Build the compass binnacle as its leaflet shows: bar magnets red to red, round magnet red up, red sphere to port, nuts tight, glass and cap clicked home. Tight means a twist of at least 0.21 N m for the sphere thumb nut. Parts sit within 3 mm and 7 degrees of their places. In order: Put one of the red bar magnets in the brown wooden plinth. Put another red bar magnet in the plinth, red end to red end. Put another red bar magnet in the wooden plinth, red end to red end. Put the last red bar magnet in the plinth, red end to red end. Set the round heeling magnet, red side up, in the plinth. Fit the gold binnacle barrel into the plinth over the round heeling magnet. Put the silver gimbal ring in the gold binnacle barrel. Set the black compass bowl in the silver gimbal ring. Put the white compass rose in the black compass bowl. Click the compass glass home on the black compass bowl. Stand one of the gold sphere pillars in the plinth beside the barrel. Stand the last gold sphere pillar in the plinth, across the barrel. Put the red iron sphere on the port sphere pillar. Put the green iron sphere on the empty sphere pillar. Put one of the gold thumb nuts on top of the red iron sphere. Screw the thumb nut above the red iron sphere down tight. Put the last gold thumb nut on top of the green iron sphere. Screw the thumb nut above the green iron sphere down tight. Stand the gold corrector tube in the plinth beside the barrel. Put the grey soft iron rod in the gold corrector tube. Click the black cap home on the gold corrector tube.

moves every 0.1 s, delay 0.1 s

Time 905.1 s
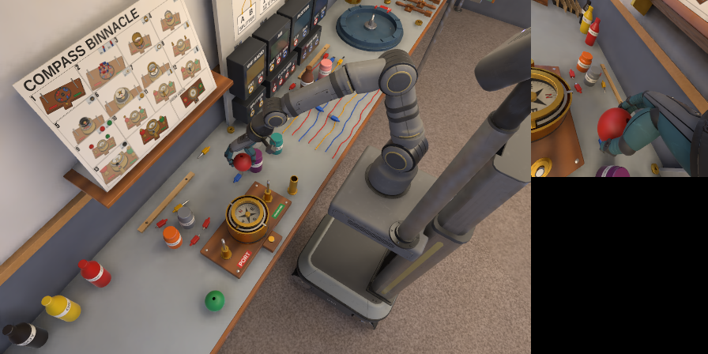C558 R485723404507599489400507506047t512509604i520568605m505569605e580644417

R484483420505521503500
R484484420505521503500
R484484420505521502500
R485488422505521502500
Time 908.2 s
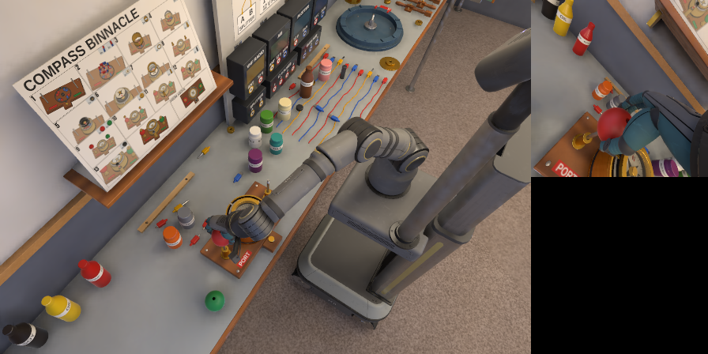C558 R474725347500600500416500555047t513509604i520568605m505569605e558663383

hold
R501499501t501530493
hold
hold
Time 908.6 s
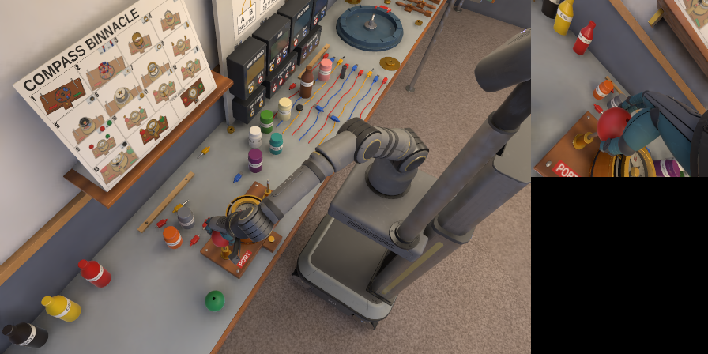C558 R474726347500600500416500555047t513509604i520568605m505569605e558663383

R501507501e496504502
R501517501
R501529501
R500534501
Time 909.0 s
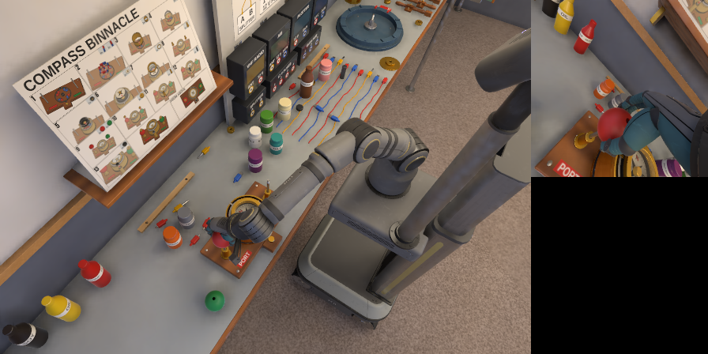C558 R474729347500600500416500555047t512509604i520568605m505569605e557664383

R501532501
R501526502
R501516502
R501507501500500500500
